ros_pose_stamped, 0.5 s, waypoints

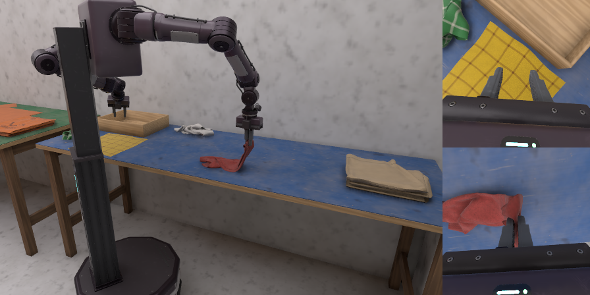R 530 -277 127, 0 0 -100, 55 -84 0, 5. L 130 421 156, 8 46 -88, 94 -32 -8, 43. Base. Camera -232 -1310 576, 48 81 -35, 86 -51 0
right_pose: {position: {x: 0.5305, y: -0.2770, z: 0.1272}, orientation: {x: 0.958, y: 0.285, z: 0.002, w: 0.000}}
right_gripper: {position: 0.0055}
left_pose: {position: {x: 0.1298, y: 0.4213, z: 0.1558}, orientation: {x: -0.794, y: -0.557, z: -0.169, w: 0.172}}
left_gripper: {position: 0.0430}
base: {forward: 0.0000, left: 0.0000, turn_left: 0.000}

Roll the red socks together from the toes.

right_pose: {position: {x: 0.5021, y: -0.2414, z: 0.1713}, orientation: {x: 0.959, y: 0.283, z: 0.001, w: 0.001}}
right_gripper: {position: 0.0032}
left_pose: {position: {x: 0.1295, y: 0.4214, z: 0.1559}, orientation: {x: -0.795, y: -0.557, z: -0.171, w: 0.171}}
base: {forward: 0.0000, left: 0.0001, turn_left: 0.000}
